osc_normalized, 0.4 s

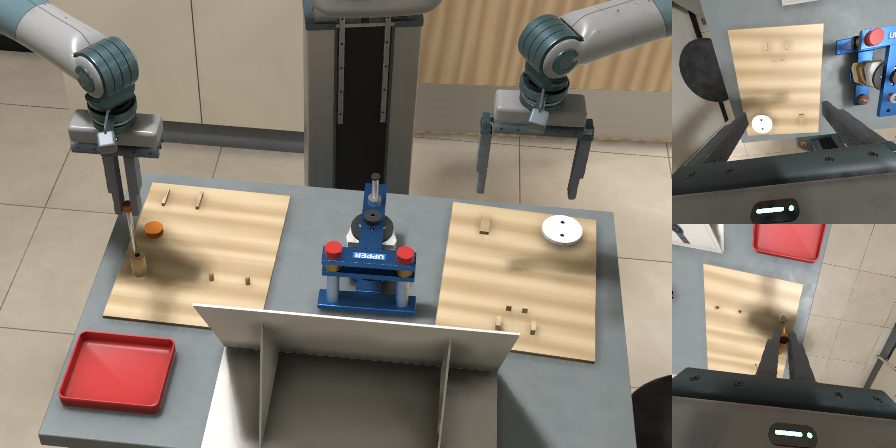R 530 -433 160, 0 0 -100, -18 -98 0, 14. L 568 180 195, 0 0 -100, -17 -99 0, 128. Base. Camera 1819 -236 1342, -72 7 -69, 8 100 1

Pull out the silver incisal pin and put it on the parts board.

[-0.007, 0.010, -0.103, -0.005, -0.008, 0.001, 1.00, 0.000, 0.000, 0.000, 0.000, 0.000, 0.000, -1.00, 0.000, 0.000, 0.000]
